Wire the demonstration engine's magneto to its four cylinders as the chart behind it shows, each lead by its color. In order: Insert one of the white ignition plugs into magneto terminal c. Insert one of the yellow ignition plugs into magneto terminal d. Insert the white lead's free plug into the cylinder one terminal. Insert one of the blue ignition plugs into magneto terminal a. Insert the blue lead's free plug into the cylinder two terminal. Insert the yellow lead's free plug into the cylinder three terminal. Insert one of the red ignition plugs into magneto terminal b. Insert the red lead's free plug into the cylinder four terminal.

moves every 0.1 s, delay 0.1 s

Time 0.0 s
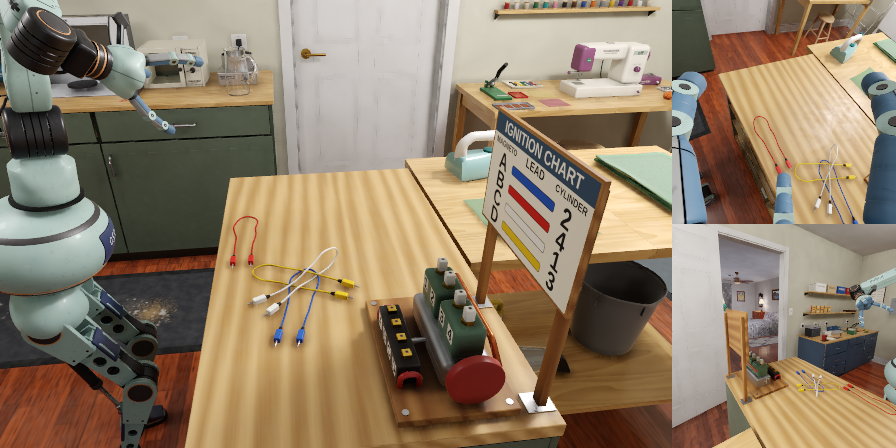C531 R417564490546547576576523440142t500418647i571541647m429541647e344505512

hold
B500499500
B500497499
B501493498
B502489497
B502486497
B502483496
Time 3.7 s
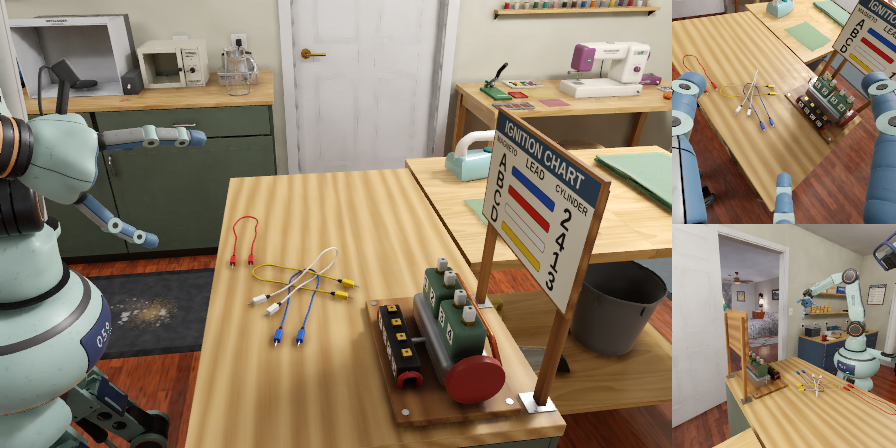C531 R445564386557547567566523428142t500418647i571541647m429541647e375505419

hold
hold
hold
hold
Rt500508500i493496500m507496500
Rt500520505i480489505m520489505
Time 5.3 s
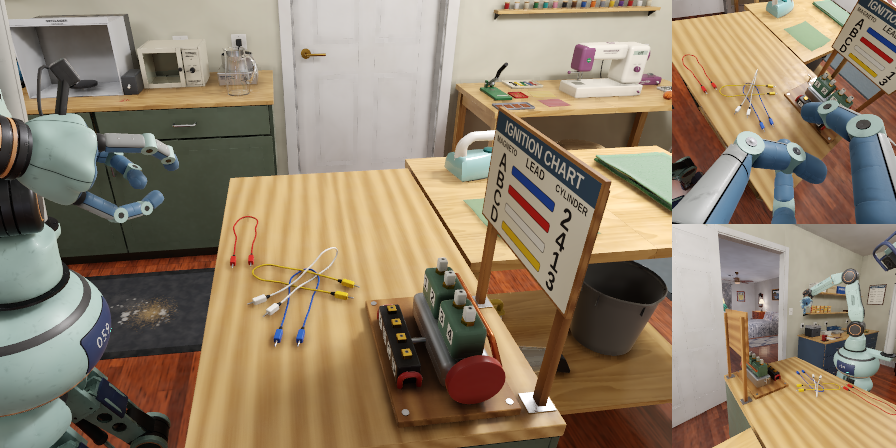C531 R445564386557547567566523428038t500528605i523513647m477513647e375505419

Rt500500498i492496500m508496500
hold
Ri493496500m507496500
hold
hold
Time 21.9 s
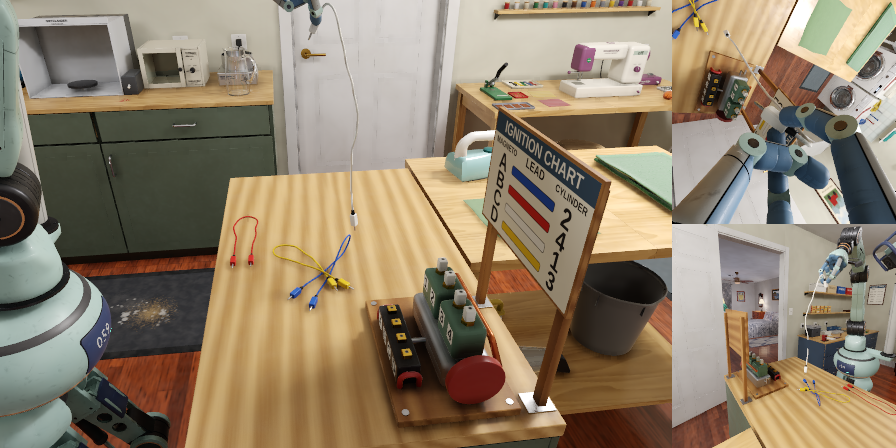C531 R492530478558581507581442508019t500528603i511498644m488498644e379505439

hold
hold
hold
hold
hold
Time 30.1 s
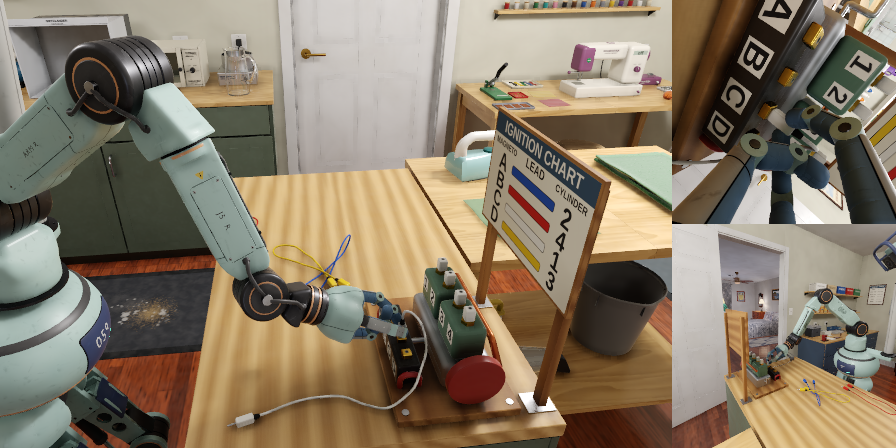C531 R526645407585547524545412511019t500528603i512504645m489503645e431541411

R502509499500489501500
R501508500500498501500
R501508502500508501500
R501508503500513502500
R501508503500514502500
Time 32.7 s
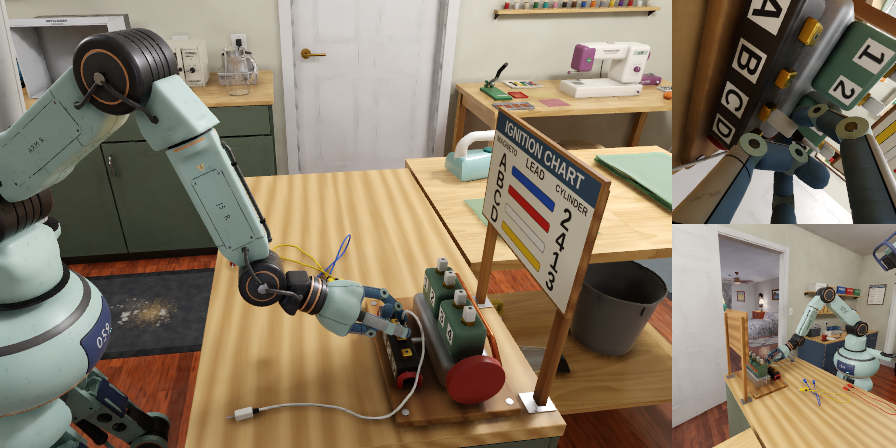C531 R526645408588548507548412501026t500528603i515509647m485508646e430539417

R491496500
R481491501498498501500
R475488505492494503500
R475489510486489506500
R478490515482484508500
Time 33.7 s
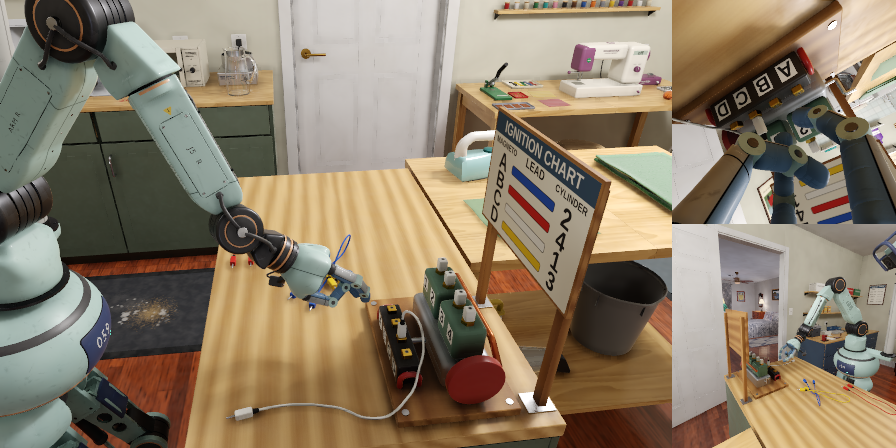C531 R507638421573567513549435558026t500528603i515509646m485508646e416523424

R486500536480480509500
R487501537480480508500
R488503539479480508500
R489505541479480508500
R491507540480481508500
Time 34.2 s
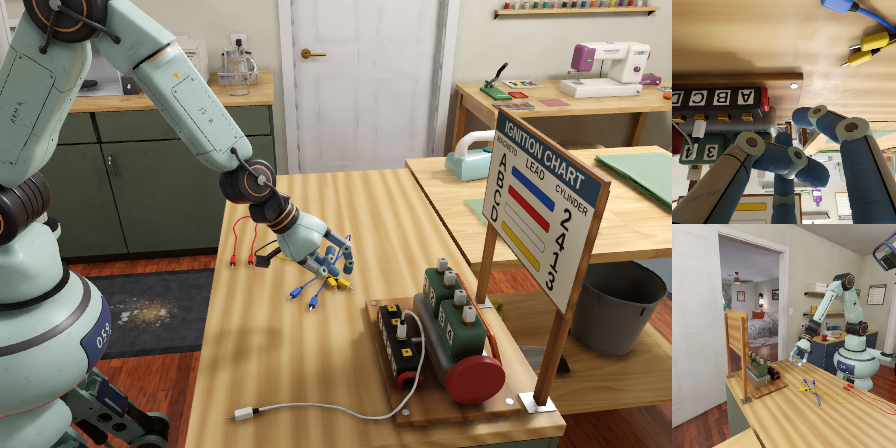C531 R500639441557582508527472592026t500528603i515509646m485508646e411519434

R492508539480481508500
R493509537480481508500
R493511536479480508500
R495511533479480507500
R497511528479480506500
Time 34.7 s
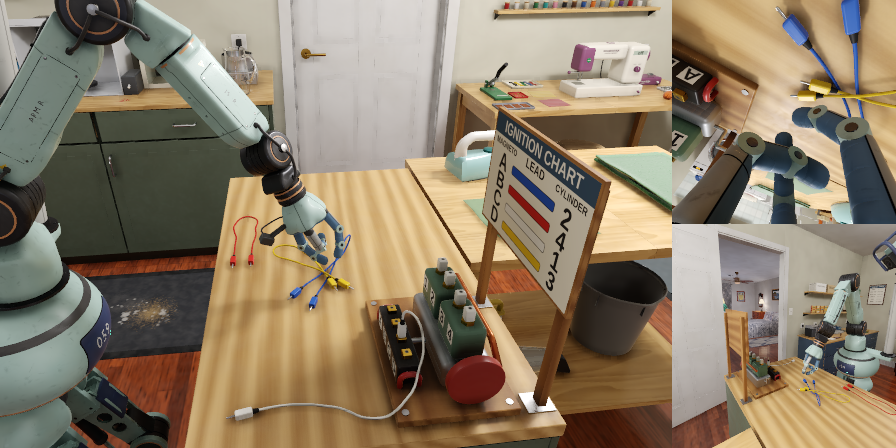C531 R495644462543590491488516598026t500528603i515509646m485508646e413522449

R498511523479481506500
R499511519479481505500
R501512515479481505500
R501512512479481505500
R501511508481483505500
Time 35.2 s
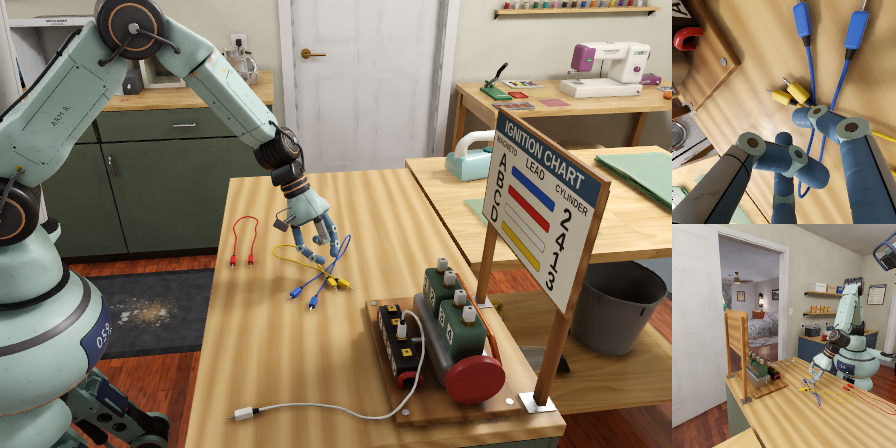C531 R495650471541586471452548574026t500528603i515509646m485508646e419531461

R502509503484487504500
R503508500489491503500
R503508499493494502500
R501505499496497501500
hold
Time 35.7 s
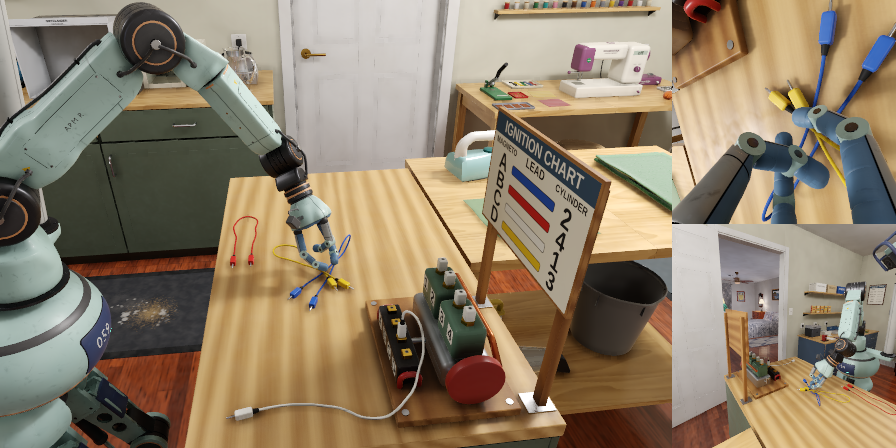C531 R496654471542582461439557555026t500528603i515509646m485508646e422536466

hold
hold
R507501493504500505500
R515502487509500509500
R520502482512500512500
R521504482512499513500
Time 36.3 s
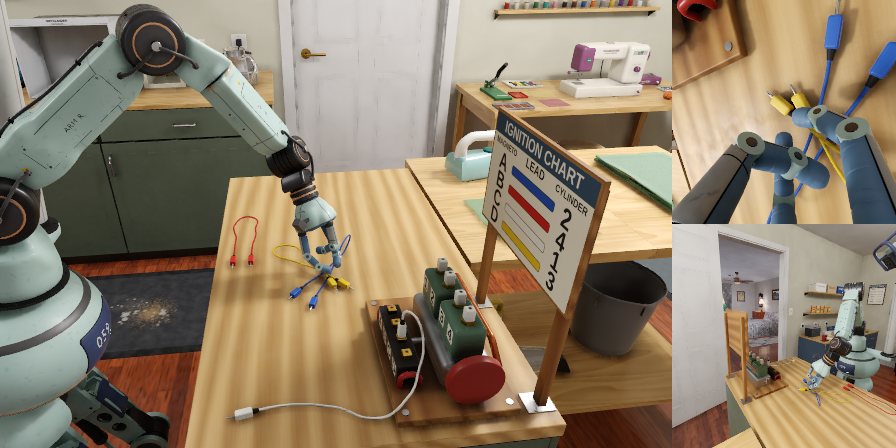C531 R499655469536587466435550558026t500528603i515509646m485508646e424536462

R517507486510499510500
R512510491507499507500
R506511495504499504500
R501511498
R500508500
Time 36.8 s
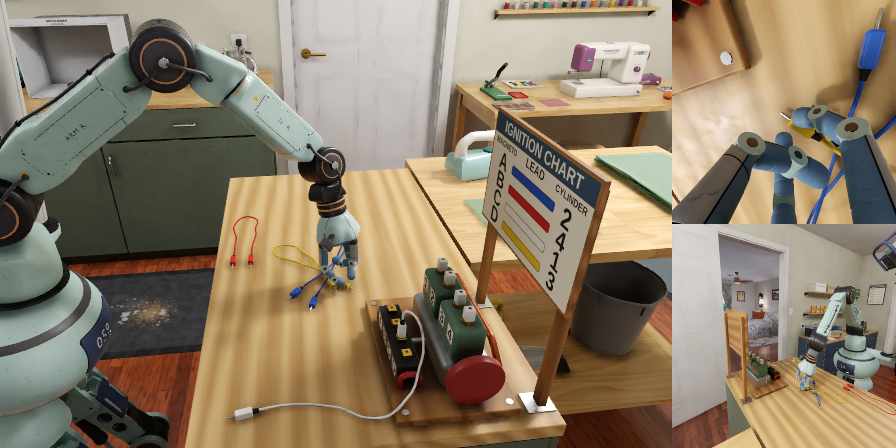C531 R506659463521596481428529563026t500528603i515509646m485508646e431541455

R500506500
R500503500
hold
hold
Ri489493498m511494498
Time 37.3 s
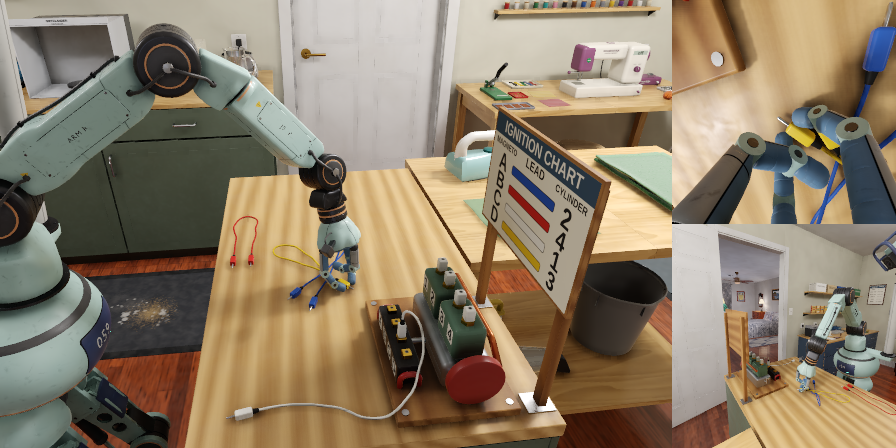C531 R506662463521596481428529563026t500528603i515509646m485508646e432543455

hold
Ri488493497m512493497
Ri481492493m519492493
Ri478493491m521493491
Ri479495490m521495490
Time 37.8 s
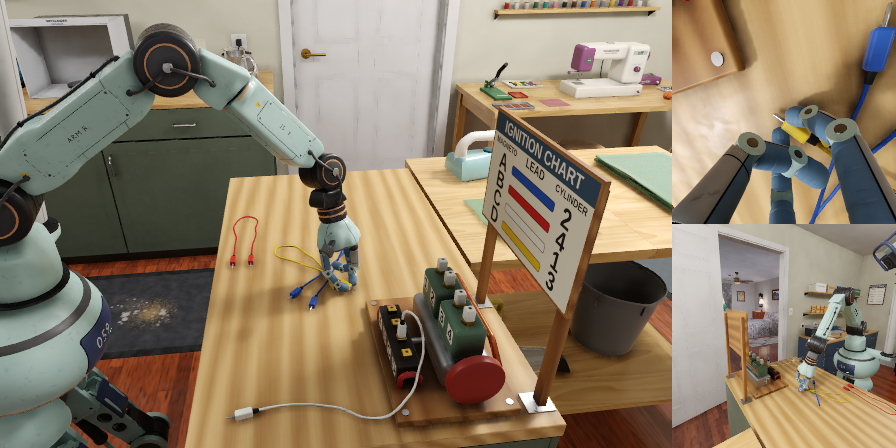C531 R506662463521596481428529563019t500528603i512501648m488501648e431543455

Ri479497490m521497490
Rm521498490
hold
hold
hold
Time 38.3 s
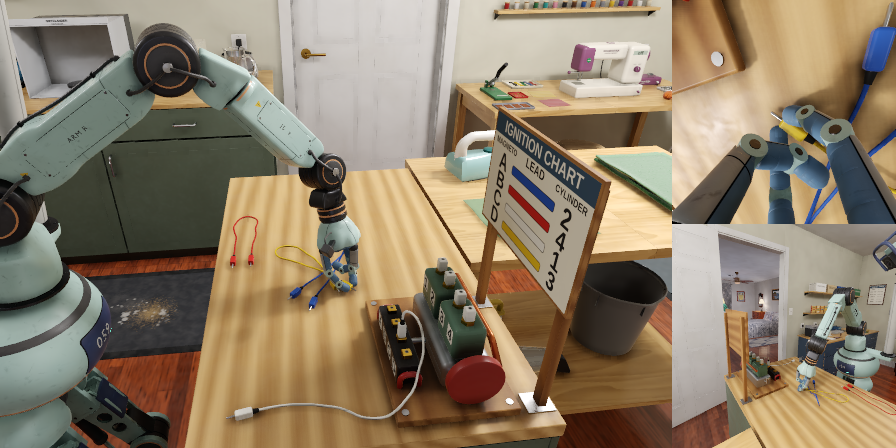C531 R506662463521596481428529563019t500528603i511501648m488501648e431543455

R505499498500498500500
R512498497500495500500
R517499495500493500500
R519500494500492500500
R516501495500494500500
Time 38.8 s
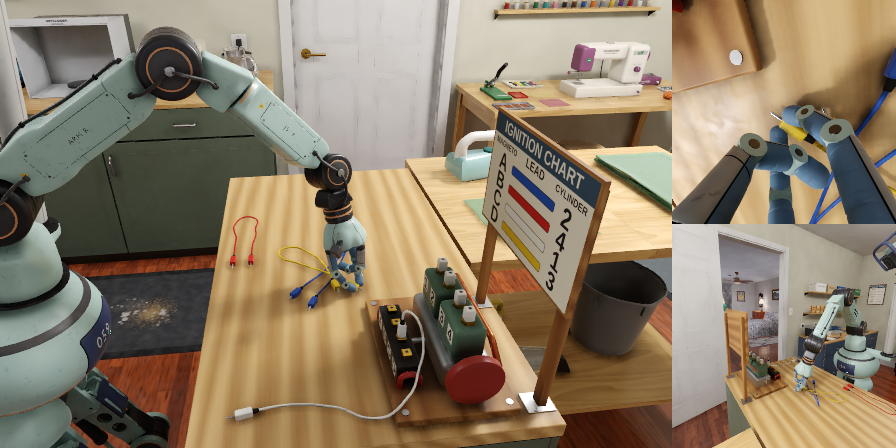C531 R511661461522596482424529558019t500528603i511501648m488501648e433544454

R511502497500495499500
R506501499
hold
hold
hold
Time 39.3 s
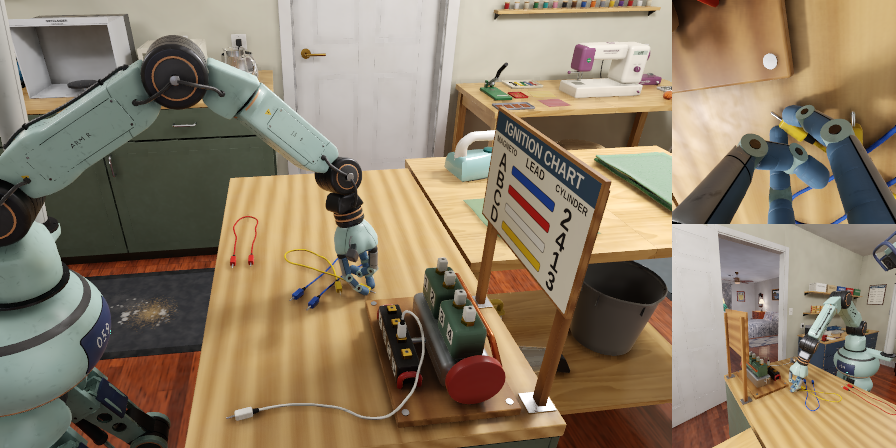C531 R516662460524596484420529553019t500528603i511501648m488501648e435547452

Ri505503500m495503500
Ri508505500m492505500
Ri510506500m490506500
Ri507504501m493504501
Ri499503500m501503500
Ri496502499m505502499
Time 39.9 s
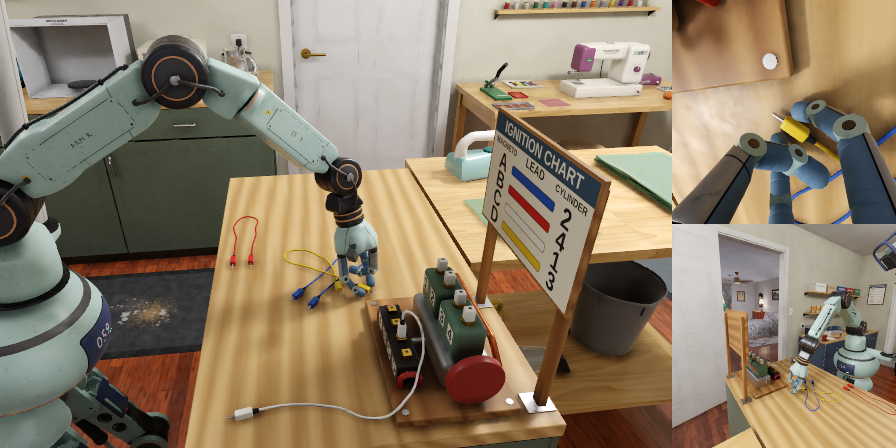C531 R516662460524596484420529553032t500528603i520506649m479506649e435547452

Ri495501498m505501498
hold
Ri498501499m502501499
hold
hold
hold
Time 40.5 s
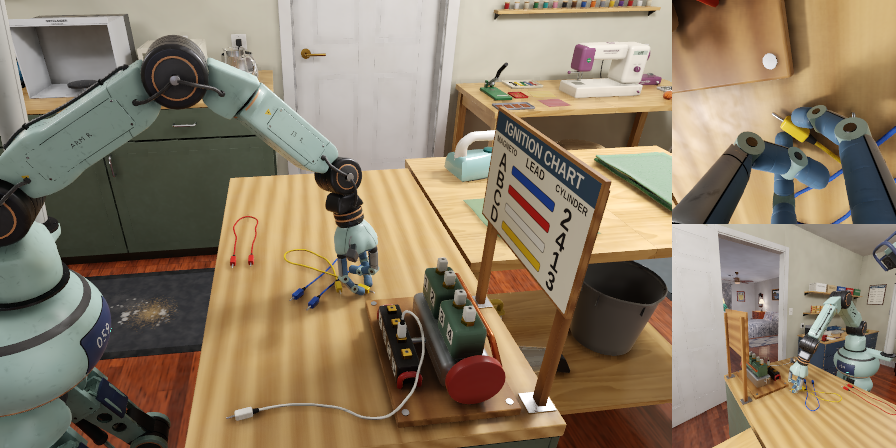C531 R516662460524596484420529553026t500528603i515508647m485509647e435547452

R497499501496500496500
R495498502493501491500
R493498504491501487500
R493500504491501487500
R494502504493500489500
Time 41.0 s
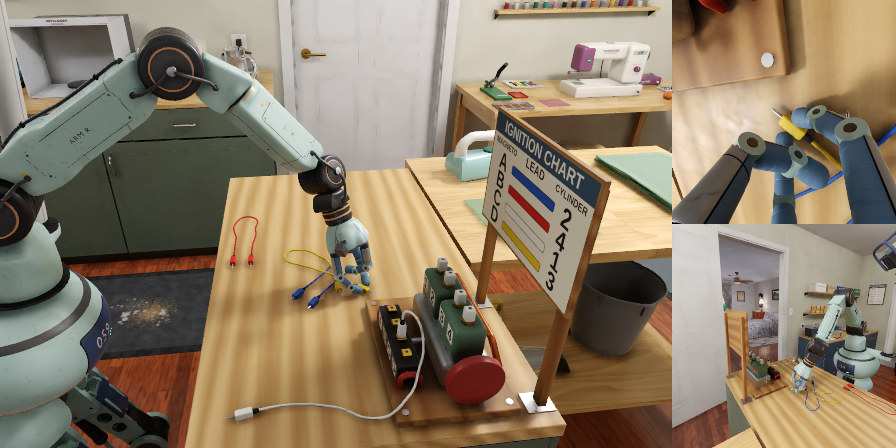C531 R514661461537589474426545550026t500528603i515509647m485509647e432544456

R496503503495500492500
hold
R500501501499500499500
hold
hold
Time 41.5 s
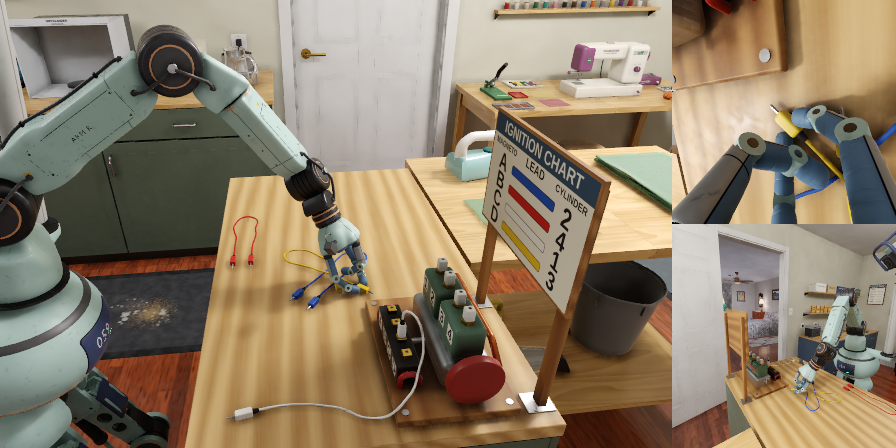C531 R513662462545583469431555546026t500528603i515509647m485509647e431544459

hold
Ri491494499m509494499
Ri477486483m524486483
Ri475485482m525485482
Ri474490483m525490483
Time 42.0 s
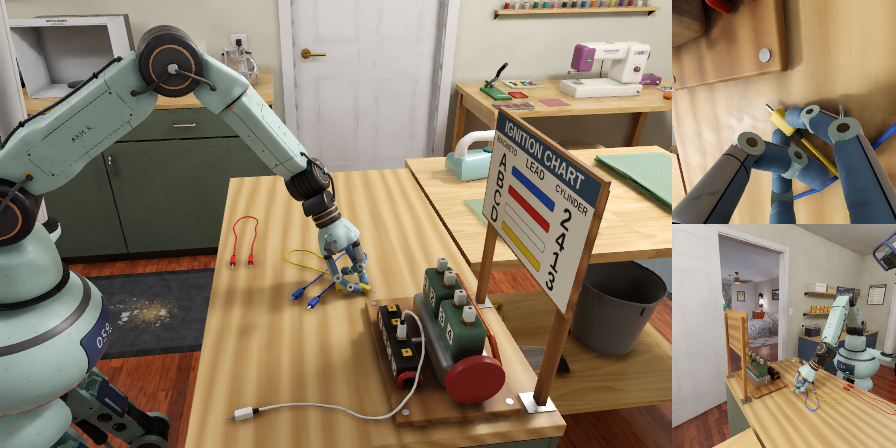C531 R513662462545583469431555546019t500528603i512500645m489501645e431544459

Ri475498487m524497487
hold
Ri476499487
Rm525498486
hold
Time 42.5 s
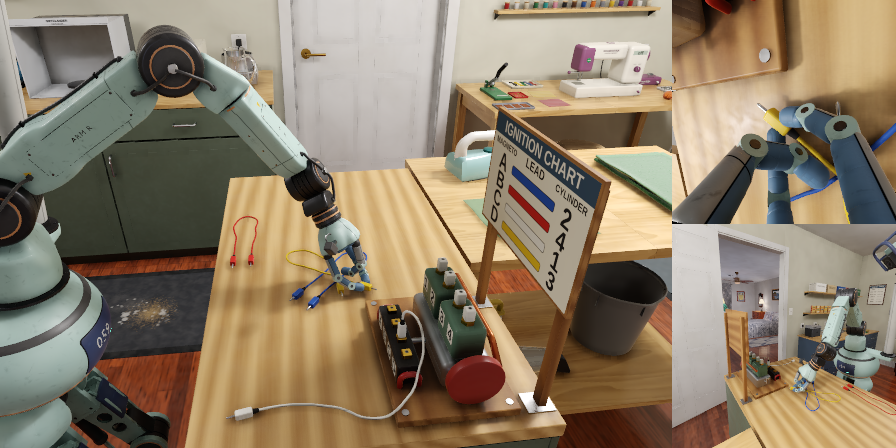C531 R513662462545583469431555546019t500528603i511498644m488498644e431544459

hold
R500494499504502498500
R499488499508505496500
R499485498513508494500
R499485497518511493500
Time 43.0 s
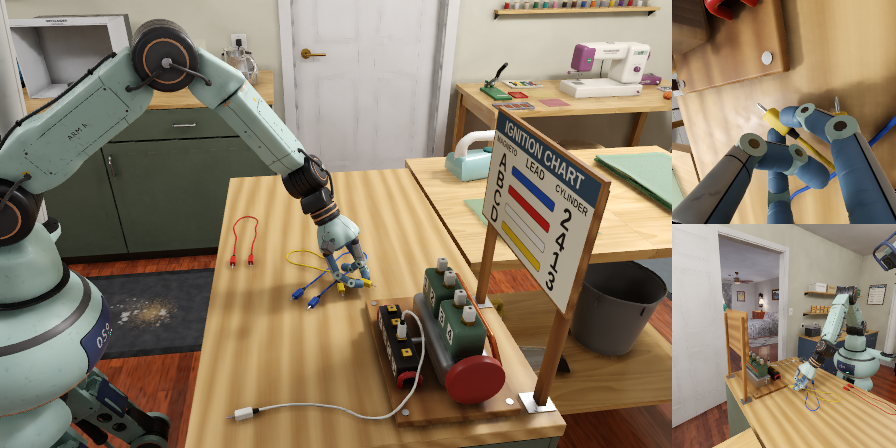C531 R513659462547584473435554554019t500528603i511498644m488498644e430541458

R499482492522513493500
R498480486524515493500
R497479480525516494500
R496479475525516495500
R495478469525516496500
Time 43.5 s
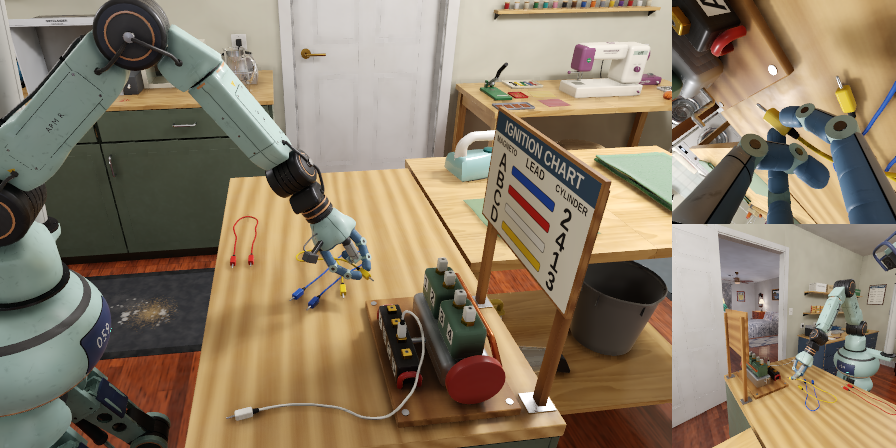C531 R512647454555584498463526589019t500528603i511498644m488498644e422528445

R493479465526516497500
R493479460525517497500
R493479456525517497500
R493481451525517497500
R494483449525517498500
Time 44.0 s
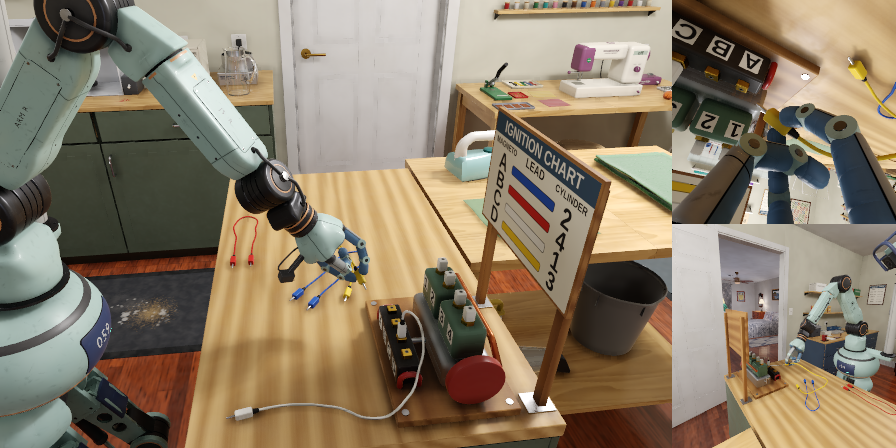C531 R508635432562576518494482598019t500528603i511498644m488498644e414521429

R498485447525517499500
R501488448525516500500
R508492451525515500500
R515496454526515501500
R521502462527514502500
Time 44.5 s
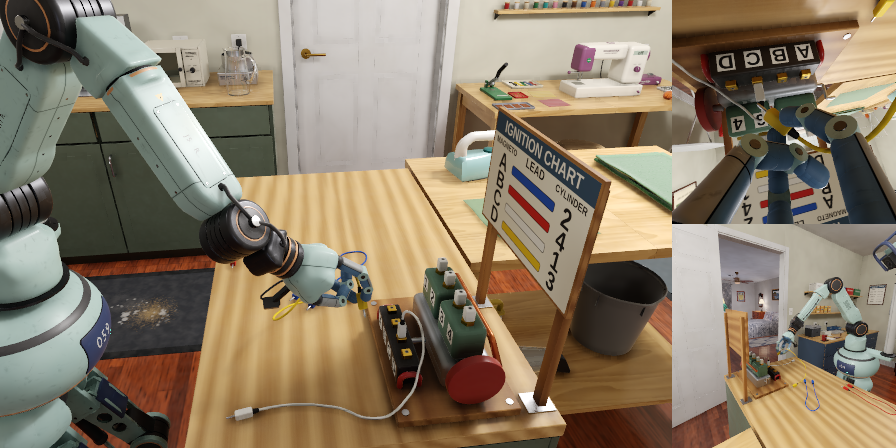C531 R511629405570564532522439576019t500528603i511498644m488498644e415524413

R525506471527513502500
R526509483526512502500
R524510493526511503500
R521511499522509503500
R517512501517507503500
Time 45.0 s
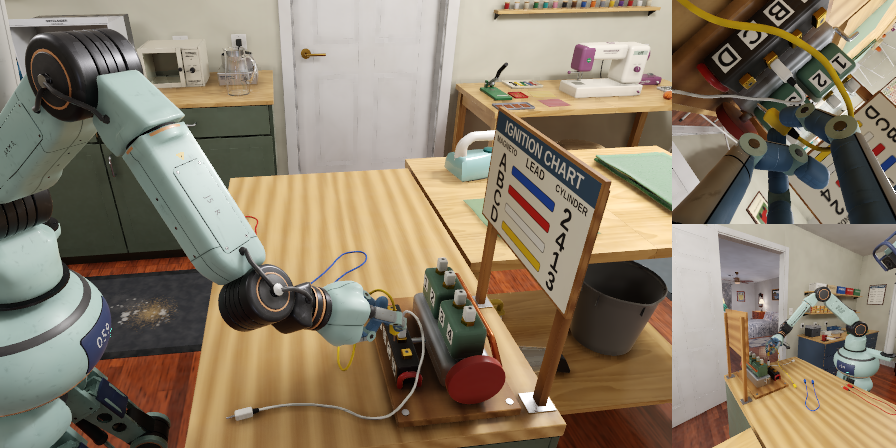C531 R523633397574551543537415537019t500528603i511498644m488498644e424537403

R512513501510504502500
R507512501
R503507501
hold
hold
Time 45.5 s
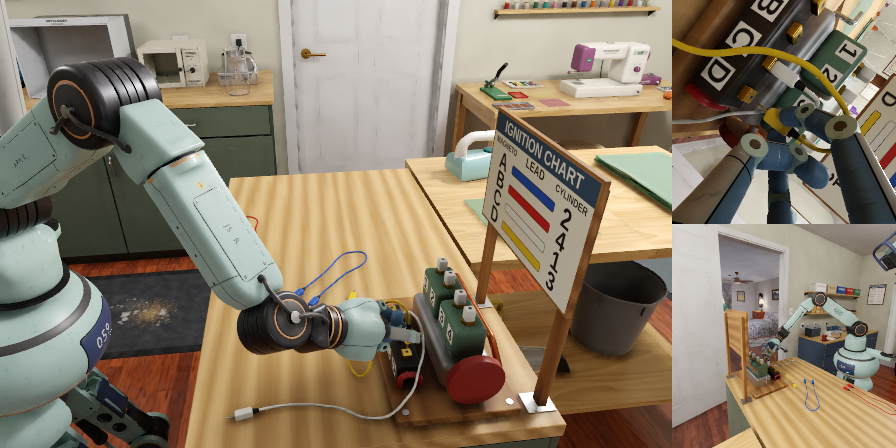C531 R528638398575547546541412524018t500528603i511498644m488498644e429545400

hold
R500503500501500499500
R500506501502500499500
R500506500
R500505500
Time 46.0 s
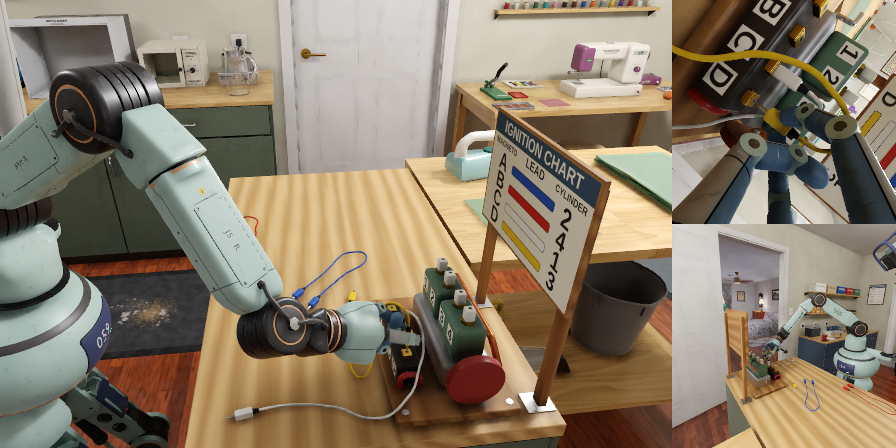C531 R528640398576546546540411523019t500528603i511498644m488498644e430546400

R500506500
R500508500
R500509500
R500511500
R500512500
